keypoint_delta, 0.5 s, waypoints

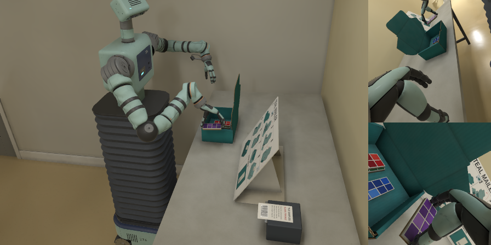R 83 804 1379, -1 99 -15, 99 -1 -13, 81, tips 12 -11 103, 18 85 105, 3 85 106. L 105 791 1916, 0 100 0, -42 0 91, 64, tips 13 -1 105, 18 -77 106, 4 -78 105. Base. Camera 922, -3 49 87, 100 7 0

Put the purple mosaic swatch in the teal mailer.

R540510600512501501488499499t500518503i500488503m500494500 L500500500500500500500500500t500500500i500499500m500500500 B500500500
